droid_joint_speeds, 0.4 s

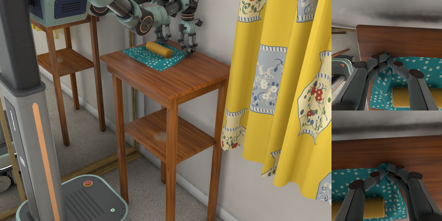R joints 44 -18 53 -14 -98 100, 616 -82 922, 0 -3 -100, 0 -100 3, 3, tips 0 -12 145, 12 10 147, -12 7 147. L joints 43 -17 55 -13 -99 99, 613 90 922, 0 1 -100, 0 -100 -1, 0, tips 0 11 145, 12 -6 147, -12 -6 147. Torso joints 795. Base. Camera -479 -1265 1569, 55 66 -51, 78 -63 1

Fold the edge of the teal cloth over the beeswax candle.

[0.02, -0.01, -0.04, 0.00, 0.02, 0.02, 1.00, 0.000, 0.014, 0.000, 0.000, -0.018, 0.000, 0.000, -0.014, 0.000, 0.02, -0.02, -0.04, -0.01, 0.02, 0.02, 1.00, 0.000, -0.006, 0.001, 0.000, 0.013, -0.001, 0.000, 0.004, 0.000, 0.000, 0.000, 0.000, 0.000]
